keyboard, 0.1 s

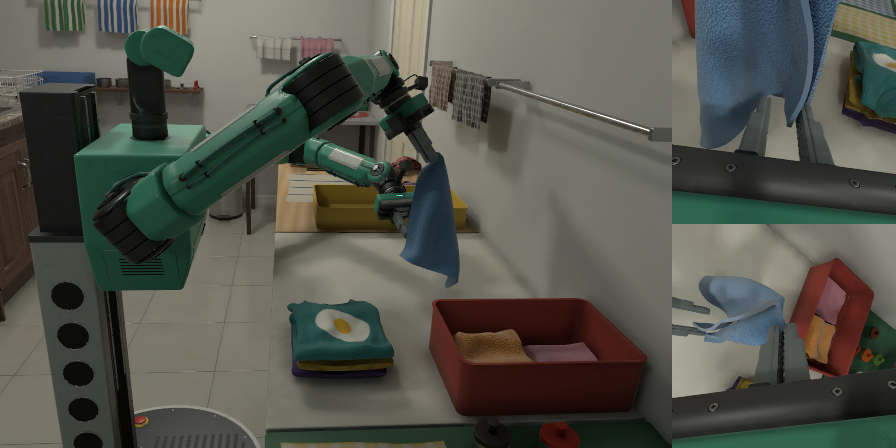R 210 268 1181, 57 79 -24, 54 -57 -62, 3. L 195 461 1224, 27 36 -89, -96 0 -28, 24. Base. Camera 610, 1 34 94, 100 -3 0

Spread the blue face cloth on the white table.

-
